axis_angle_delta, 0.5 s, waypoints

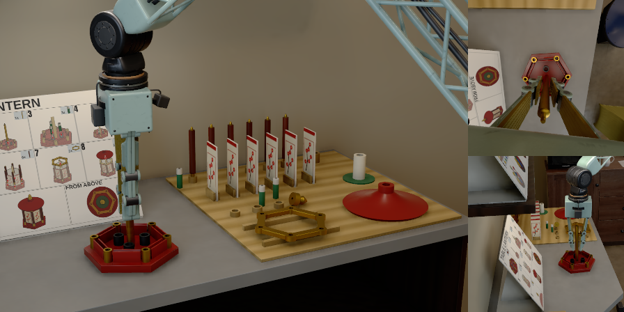R 781 424 108, 2 0 -100, -99 12 -2, 24. Camera -580 852 675, 86 -41 -31, -44 -90 0

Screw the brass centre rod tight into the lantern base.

rotation: -0.03 0.00 1.00 48.5
